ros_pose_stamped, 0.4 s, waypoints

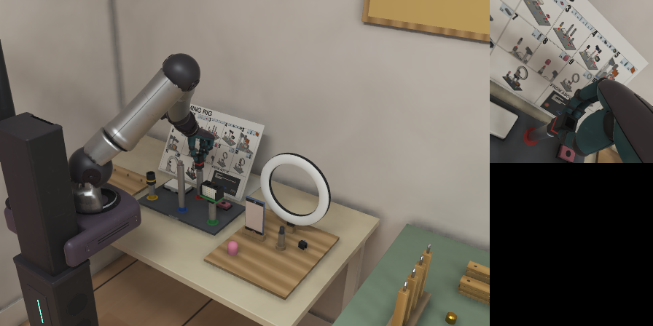R 569 53 928, 1 -1 -100, 100 0 1, 19, tips 16 28 124, 24 61 126, 7 62 125, -10 43 56, -22 42 51. Base. Camera -679 -1016 1781, 72 50 -47, 58 -81 2
pose: {position: {x: 0.5694, y: 0.0533, z: 0.9283}, orientation: {x: 0.707, y: 0.707, z: -0.001, w: 0.007}}
gripper: {position: 0.0190}
thumb: {thumb_x: 0.0160, thumb_y: 0.0277, thumb_z: 0.1242}
index: {index_x: 0.0243, index_y: 0.0614, index_z: 0.1257}
middle: {middle_x: 0.0069, middle_y: 0.0619, middle_z: 0.1253}
ring: {ring_x: -0.0099, ring_y: 0.0428, ring_z: 0.0561}
little: {little_x: -0.0219, little_y: 0.0417, little_z: 0.0510}
base: {forward: 0.0000, left: 0.0000, turn_left: 0.000}

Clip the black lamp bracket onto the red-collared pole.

pose: {position: {x: 0.5694, y: 0.0534, z: 0.9164}, orientation: {x: 0.707, y: 0.707, z: 0.000, w: 0.007}}
gripper: {position: 0.0044}
thumb: {thumb_x: 0.0198, thumb_y: 0.0589, thumb_z: 0.1121}
index: {index_x: 0.0213, index_y: 0.0453, index_z: 0.1196}
middle: {middle_x: 0.0057, middle_y: 0.0481, middle_z: 0.1187}
ring: {ring_x: -0.0100, ring_y: 0.0431, ring_z: 0.0560}
little: {little_x: -0.0212, little_y: 0.0409, little_z: 0.0517}
base: {forward: 0.0001, left: 0.0000, turn_left: 0.000}
